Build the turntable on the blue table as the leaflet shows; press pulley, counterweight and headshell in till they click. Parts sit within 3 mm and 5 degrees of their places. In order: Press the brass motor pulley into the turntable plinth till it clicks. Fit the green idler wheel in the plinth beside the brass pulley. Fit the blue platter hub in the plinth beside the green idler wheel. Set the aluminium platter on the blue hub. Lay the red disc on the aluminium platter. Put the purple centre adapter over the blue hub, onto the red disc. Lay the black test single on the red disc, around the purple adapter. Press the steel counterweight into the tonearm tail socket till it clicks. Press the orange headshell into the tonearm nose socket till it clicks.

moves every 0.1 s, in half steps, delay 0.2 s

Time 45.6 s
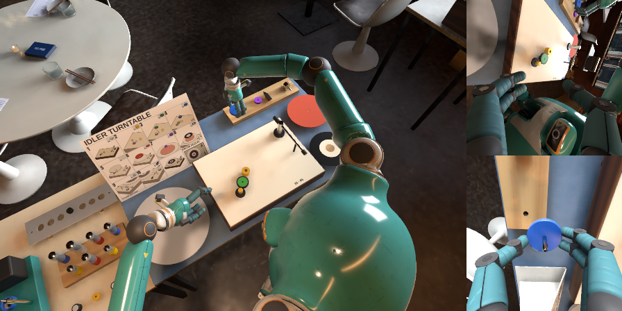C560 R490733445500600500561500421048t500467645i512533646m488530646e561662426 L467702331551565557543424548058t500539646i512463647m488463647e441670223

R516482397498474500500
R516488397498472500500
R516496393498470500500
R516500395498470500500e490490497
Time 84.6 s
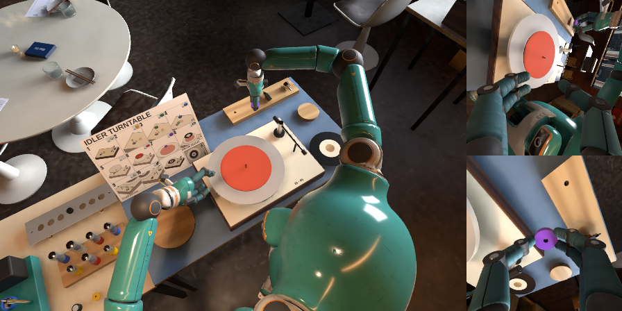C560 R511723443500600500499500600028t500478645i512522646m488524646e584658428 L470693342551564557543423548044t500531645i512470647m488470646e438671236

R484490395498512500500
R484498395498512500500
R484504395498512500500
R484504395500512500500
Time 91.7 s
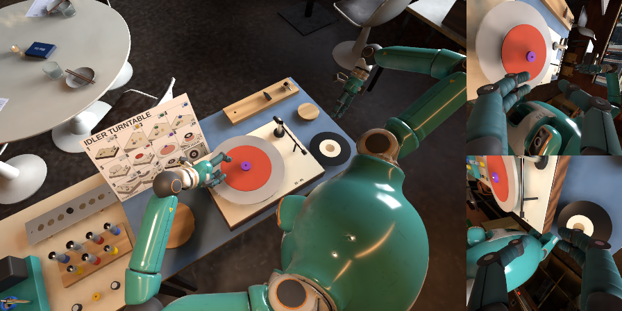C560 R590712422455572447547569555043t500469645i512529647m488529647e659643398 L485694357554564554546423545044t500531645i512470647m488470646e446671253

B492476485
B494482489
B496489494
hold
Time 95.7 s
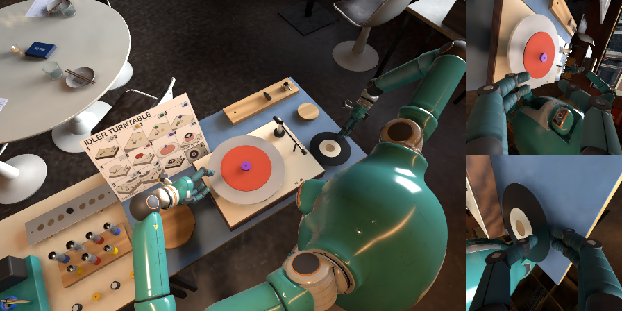C560 R606756425452572450549569552021t500480645i512518647m488519646e661651425 L470693342551564557543423548044t500531645i512470647m488470646e463666239

R491500491
hold
hold
hold
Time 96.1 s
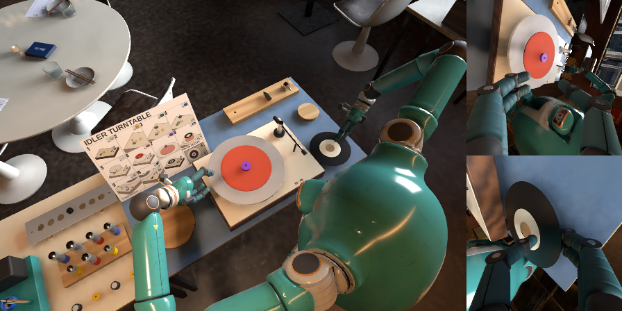C560 R603756422452572450550569552021t500480645i512518647m488519646e661651425 L470693342551564557543423548044t500531645i512470647m488470646e463667239

hold
hold
R502500500
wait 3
Rt500504500i500495500m500496500
hold
Rt500505500i500495500
Rt500504500i500495500m500496500
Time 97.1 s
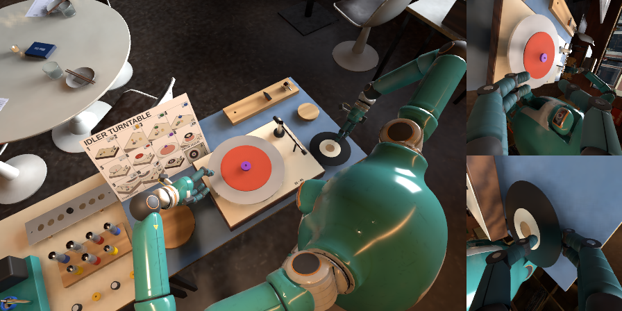C560 R603756422452572450550569552018t500482645i512517647m488518646e661651425 L470693342551564557543423548044t500531645i512470647m488470646e463667239

Rt500504500i500495500m500496500
Rt500504500i500494499m500496500
Rt500504500i500494499m500496500
Rt500505500i500497500m500496500
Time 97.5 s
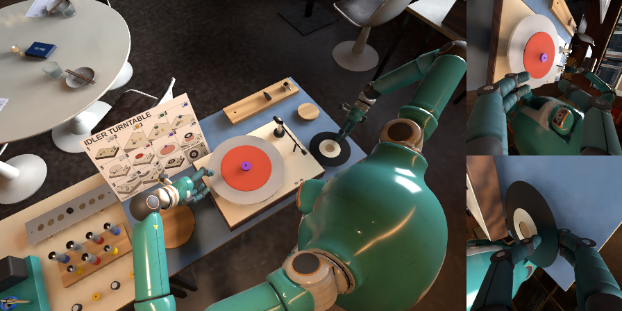C560 R603756422452572450550569552008t500487645i512511647m488513646e661651425 L470693342551564557543423548044t500531645i512470647m488470646e463667239

Rt500499500i500500499m500496500
Rt500501499i500498499m500499500
Rt500509496i500492497m500495498
Rt500517492i500487495m500490495
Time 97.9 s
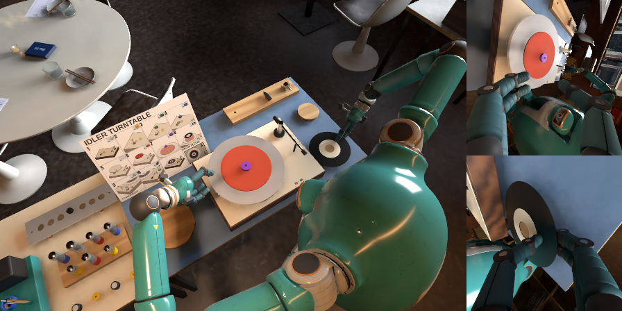C560 R603756422452572450550569552005t500488646i512510647m488511647e661651425 L470693342551564557543423548044t500531645i512470647m488470646e463667239

Rt500522489i500483492m500485493
Rt500520490
R502500500496500502500t500518490i500483492
R502498502491500507500
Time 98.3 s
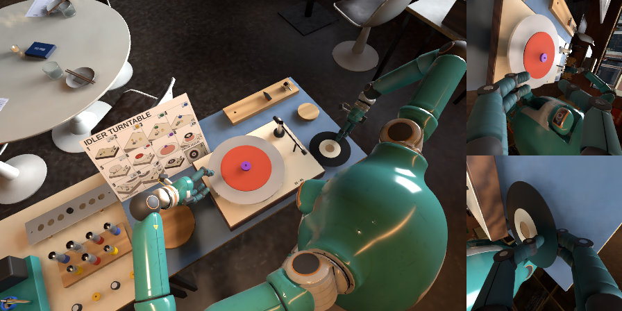C560 R603756422452572450549570552000t500492644i512508646m488509646e661651425 L470693342551564557543423548044t500531645i512470647m488470646e463667239

R500496502487502512500
R500494502485500514500
R500492502485500514500
R500492500486500516500
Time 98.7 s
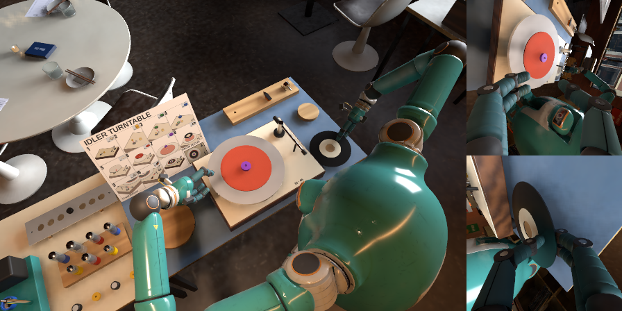C560 R603755422447564445545577546000t500492644i512507646m488508646e660652427 L470693343551564557543423548044t500531645i512470647m488470646e463667239

R500488500484500516500e491518511
R500486502484500516500
R502486502484502516500i500487494
R498486502484502516500
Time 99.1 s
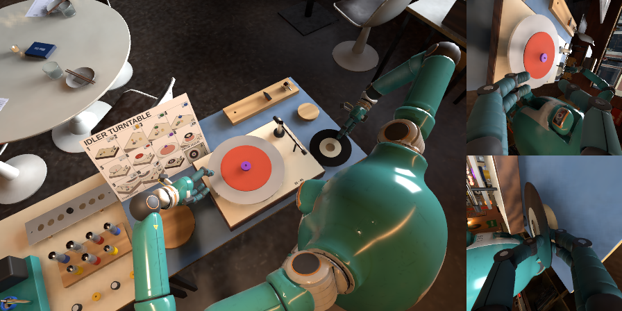C560 R603752422441551438535586537000t500492644i512505645m488507645e656656430 L470694342551564557543423548044t500531645i512470647m488470646e463667239

R500486500482500516500
R500484500482500516500
R500468500484500516500
R500440500483500514500
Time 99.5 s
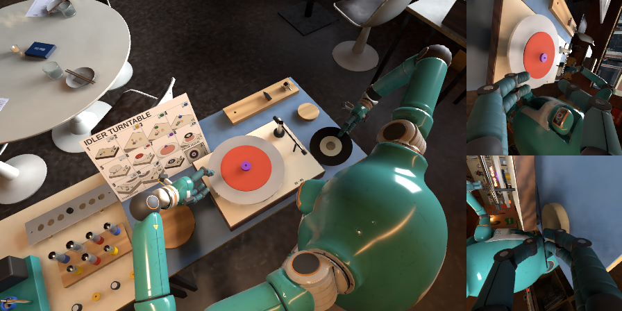C560 R603749422435534432524594525000t500492644i512505645m488506645e654660433 L470693342551564557543423548044t500531645i512470647m488470646e463667239

R500430500487500512500
R500440500
R500462500
R500484500
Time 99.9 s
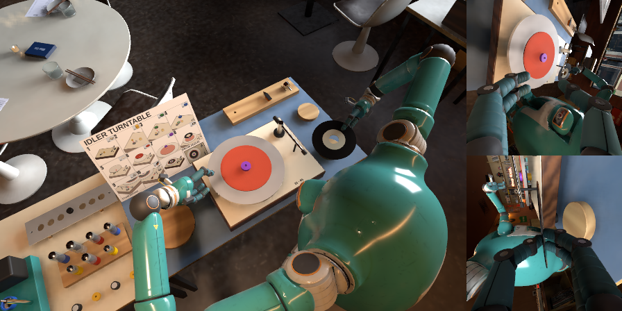C560 R603736422432521430515598515000t500492644i512505645m488506645e655659431 L470693342551564557543423548044t500531645i512470647m488470646e463666239

hold
hold
R500476500
R498450498498500500500
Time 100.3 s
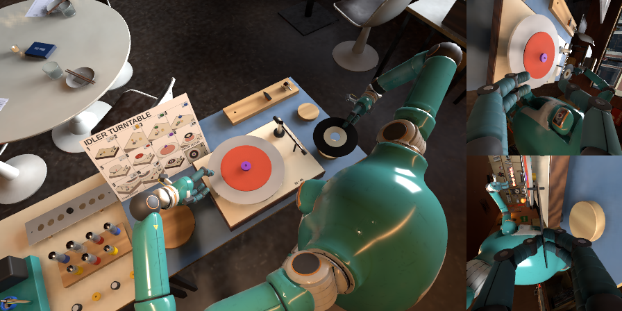C560 R603733422432521429514598515000t500492644i512505645m488506645e657656429 L470693343551564557543423548044t500531645i512470647m488470646e463667239

R496424498
R488410499498500502500
R464412500498498502500
R437428499498494502500
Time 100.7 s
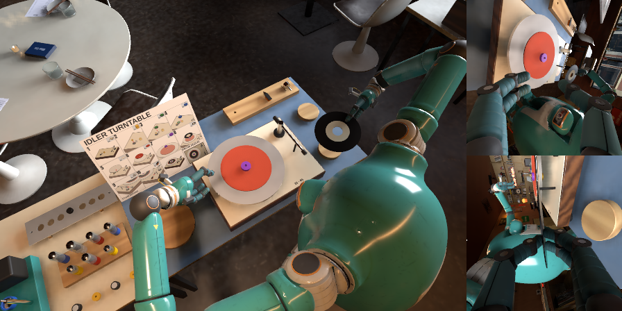C560 R602720422432521429514598515000t500492644i512505645m488506644e662650424 L470693343551564557543423548044t500531645i512470647m488470646e463667239

R413456500496492502500
R397482500496492502500
R391494498498492502500
R393498496500492500500
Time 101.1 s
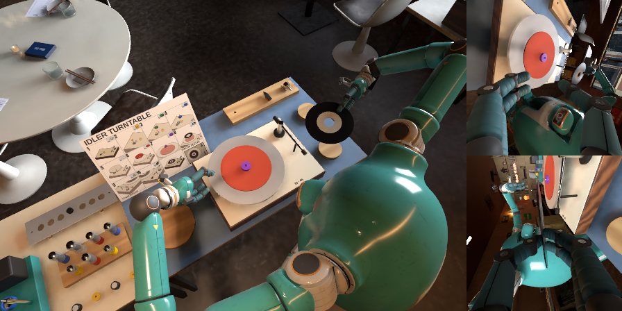C560 R587707422436519426512598514000t500492644i512505645m488506644e664647422 L470693342551564557543423548044t500531645i512470647m488470646e463667239

R394498490500492500500
R393498484502492500500
R396500474504494498500e438516535
R401502465504494498500e435510530
